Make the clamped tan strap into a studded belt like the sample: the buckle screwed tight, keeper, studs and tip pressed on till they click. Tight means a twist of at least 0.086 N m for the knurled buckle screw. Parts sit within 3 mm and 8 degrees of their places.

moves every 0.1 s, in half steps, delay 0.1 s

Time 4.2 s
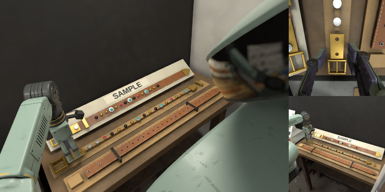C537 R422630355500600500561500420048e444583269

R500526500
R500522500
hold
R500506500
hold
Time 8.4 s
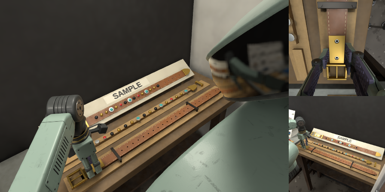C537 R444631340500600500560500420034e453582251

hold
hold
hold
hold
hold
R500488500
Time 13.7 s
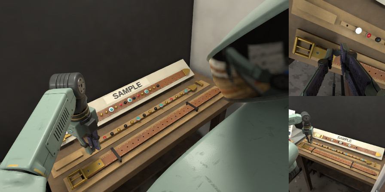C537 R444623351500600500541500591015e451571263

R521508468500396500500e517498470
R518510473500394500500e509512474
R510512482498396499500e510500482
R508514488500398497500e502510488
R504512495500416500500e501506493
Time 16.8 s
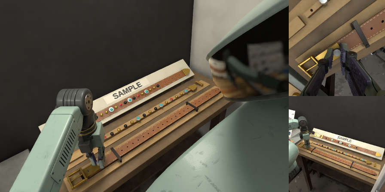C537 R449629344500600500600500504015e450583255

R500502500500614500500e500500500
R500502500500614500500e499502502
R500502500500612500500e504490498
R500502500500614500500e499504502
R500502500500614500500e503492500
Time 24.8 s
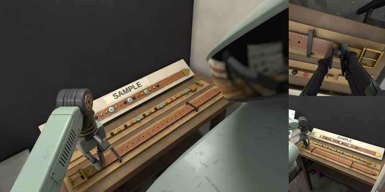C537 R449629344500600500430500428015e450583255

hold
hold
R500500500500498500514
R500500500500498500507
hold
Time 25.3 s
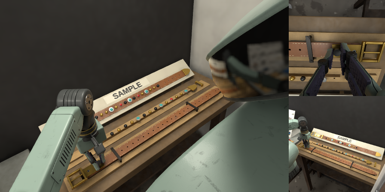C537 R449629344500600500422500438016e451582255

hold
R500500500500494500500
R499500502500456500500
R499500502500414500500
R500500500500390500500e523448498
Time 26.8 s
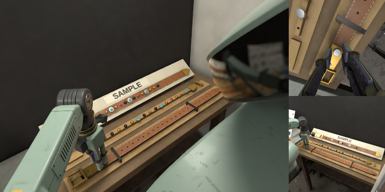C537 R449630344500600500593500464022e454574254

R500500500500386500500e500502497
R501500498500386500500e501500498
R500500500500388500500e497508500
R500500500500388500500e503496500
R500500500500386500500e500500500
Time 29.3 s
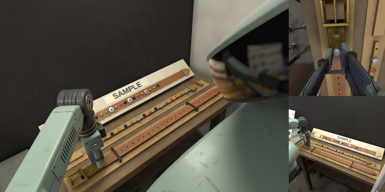C537 R449630344500600500452500588015e453576254

R498500499500612500500e489528504
R498500499500612500500e497508500
R498500499500614500500e502496501
R497500500500612500500e500500500
R499500502500612500500e496508502
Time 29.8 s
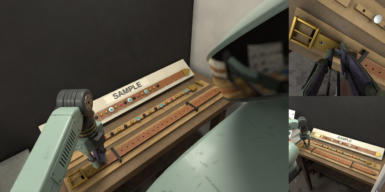C537 R449630344500600500540500592015e450583255

R499500502500612500500e497502503
R499500502500612500500e499500502
R499500502502614501500e503494500
R499500502502614501500e501500498
R499500502500616500500e501494498
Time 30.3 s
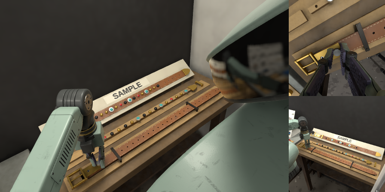C537 R449630344500600500599500516015e450584255

R499500502500616500500
R500500500500612500500e500500500
R500500500500614500500e500502500
R500500500500610500500e504488498
R500500500500614500500e500500500
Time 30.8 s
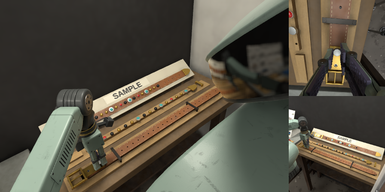C537 R449630344500600500566500425015e450584255

R500500500500614500500e504490498
R500500500500612500500e499504502
R500500500500612500500e500500500
R500500500500612500500e498504499
R500500500500608500500
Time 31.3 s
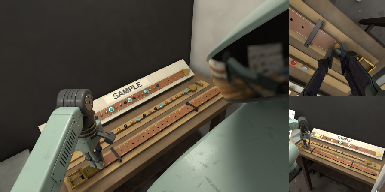C537 R449630344500600500463500407015e450584255

R500500500500568500500
R500500500500528500500
hold
hold
R500500500500500500514
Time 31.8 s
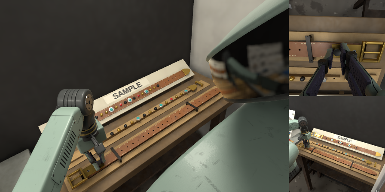C537 R449630344500600500422500438015e449587256

R500500500500500500507
hold
hold
R500500500500492500500
R500500500500456500500
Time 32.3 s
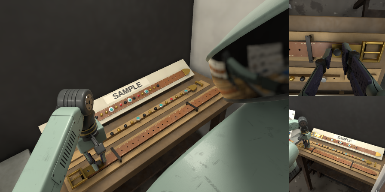C537 R449630344500600500422500438022e449587256

R500500500500414500500e515460492
R500500500500392500500
R500500500500390500500
R500500500500388500500
R498500499502386501500e515470494
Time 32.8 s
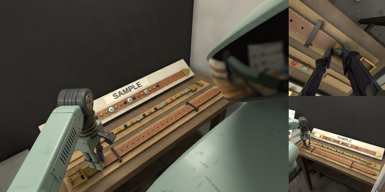C537 R449630344500600499480499402022e452578255

R500498500502388501500e510484495
R500500500500388500500e501498498
R500500500500386500500e501498498
R498500499500388500500e497510497
R498500499500388500500e503498497
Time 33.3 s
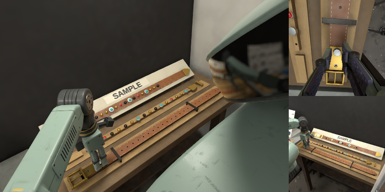C537 R449630344500600500573500431022e454573254

R500500500500386500500e498504499
R500500500500388500500e504492498
R500500500500388500500e500502497
R498500499500388500500e501500498
R500500500500388500500e496508499
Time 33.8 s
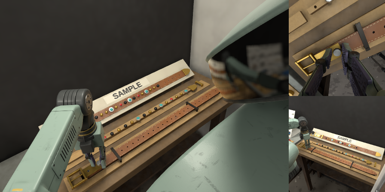C537 R449630344500600500597500524022e454573254

R500500500500386500500e501496498
R500500500500388500500e500500500
R501500498500386500500e504494498
R500500500500386500500e500502500
R500500500499388502500e497506500
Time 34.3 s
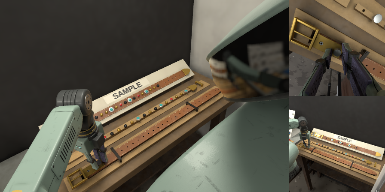C537 R449630344500600500541500591022e454573254

R502500501500388500500e499502502
R503500500500388500500e500500500
R501500498500394500500e501498498
R500500500500432500500
R500500500500474500500
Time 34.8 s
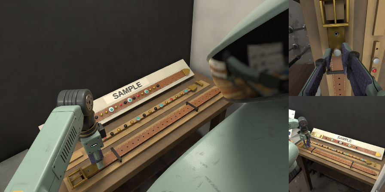C537 R449630344500600500445500583022e454574254

hold
R500500500500500500478
hold
hold
hold
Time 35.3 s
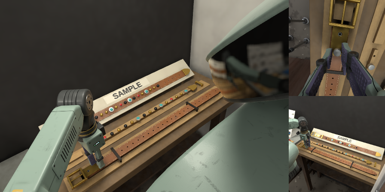C537 R449630344500600500429500571017e455573254

hold
hold
R500500500500508500500
R500500500500546500500
R500500500500586500500
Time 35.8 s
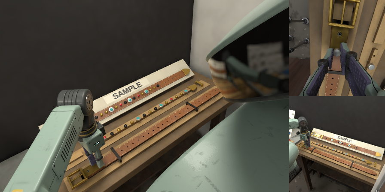C537 R449630344500600500431500572015e455573254

R500500500500608500500e478554505
R500500500500610500500
R500500500500612500500e488530505
R500500500500614500500e496510502
R500500500500614500500e501496498
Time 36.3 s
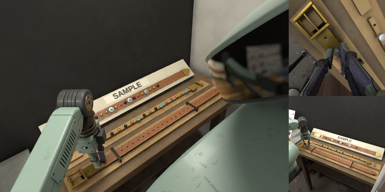C537 R449630344500600500512500599015e450583255

R500500500500612500500e500500500
R500500500500614500500e497508500
R500500500498614499500e499500502
R500500500500614500500e500500500
R500500500500614500500e502494501
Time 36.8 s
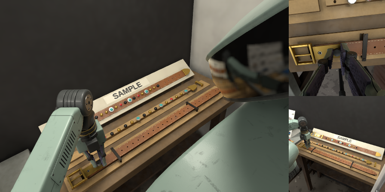C537 R449630344500600500586500552015e450584255

R500500500500614500500e499502502
R500500500500612500500e502494501
R500500500500614500500
R500500500500616500500e500500500
R500500500500614500500e499504502
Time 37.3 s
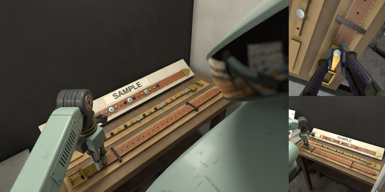C537 R449630344500600500584500446015e450584255

R500500500500614500500e504488498
R500500500500612500500e499502502
R500500500500612500500e503490500
R500500500500612500500e499502502
R500500500500610500500e500500500
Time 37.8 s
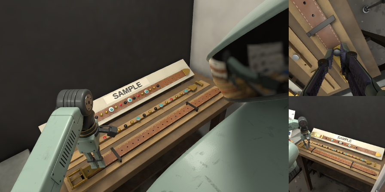C537 R449630344500600500499500400015e450584255

R500500500500592500500e502496501
R500500500500570500500
R500500500502560501500
R500500500500554500500
R500500500500536500500
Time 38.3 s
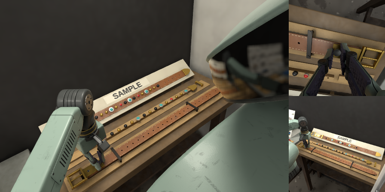C537 R449630344500600500435500424015e450585255

hold
hold
hold
R500500500500500500514
R500500500500500500507
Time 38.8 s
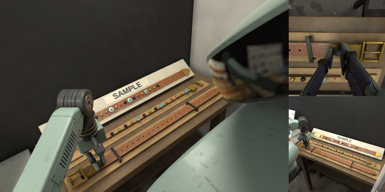C537 R449630344500600500421500439015e449587256

hold
hold
R500502500
R500506500
hold
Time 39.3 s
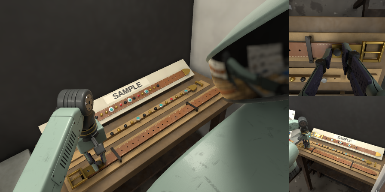C537 R449630344500600500421500439022e449587256

hold
R500496500
R500490500500498500505
R499480504500482500500e505474504
R497472510500464500500
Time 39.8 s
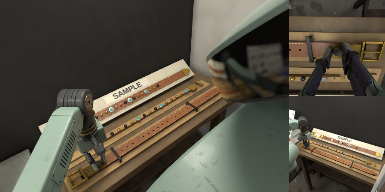C537 R449629344500600500422500438025e449587256

R492474525500442500500
R488482542500424500500
R484490560500414500500
R479494571500412500500
R478500573502414501500
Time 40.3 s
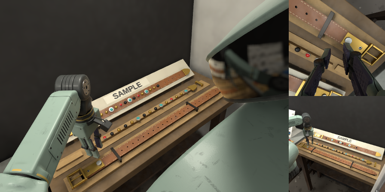C537 R446624354500600499472499404027e449576263

R477506570502412501500e481492565
R482512558502412501500e482504555
R488518545500414500500e481522541
R492518525502428501500e488518524
R497516510502450501500
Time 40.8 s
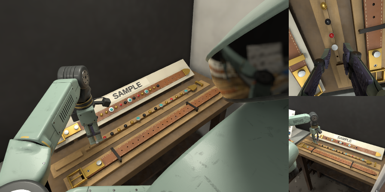C537 R442627369500600499546499411027e444573279

R499508502502474501500
hold
hold
R502512501500500500500
R502522501
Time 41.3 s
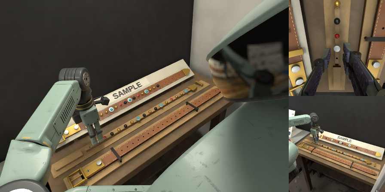C537 R441628370500600500560500420027e444574280

R500526500
R500520500
R500512500
hold
hold
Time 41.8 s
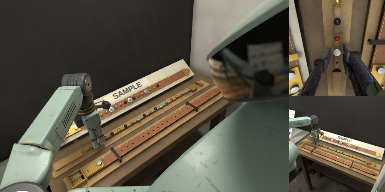C537 R441633370500600500561500420027e443576280

R500500500500500500473
hold
hold
hold
hold
